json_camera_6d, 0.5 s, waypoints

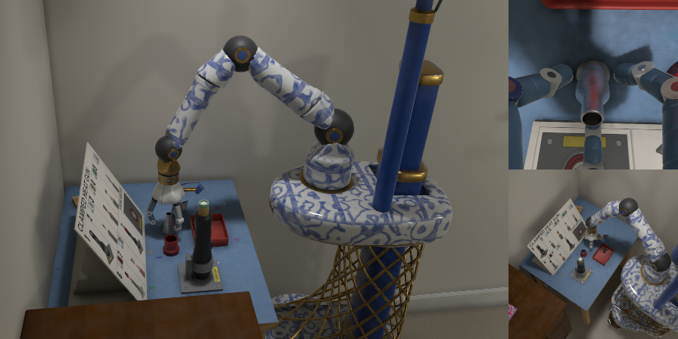R -256 159 1706, -8 86 50, -31 46 -83, 44, tips 0 -30 146, 26 15 146, -26 15 146. Base. Camera 1026, 7 -87 -49
{"arm": {"position": [-0.256, 0.159, 1.706], "rotation": [0.947, 0.220, -0.233, -0.310, 0.456, -0.834], "gripper": 0.044, "thumb": [0.000, -0.030, 0.146], "index": [0.026, 0.015, 0.146], "middle": [-0.026, 0.015, 0.146]}, "base": [0.000, 0.000, 0.000]}

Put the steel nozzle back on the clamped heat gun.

{"arm": {"position": [-0.256, 0.159, 1.706], "rotation": [0.947, 0.222, -0.232, -0.311, 0.455, -0.834], "gripper": 0.036, "thumb": [0.000, -0.026, 0.146], "index": [0.022, 0.013, 0.146], "middle": [-0.022, 0.013, 0.146]}, "base": [0.000, 0.000, 0.000]}
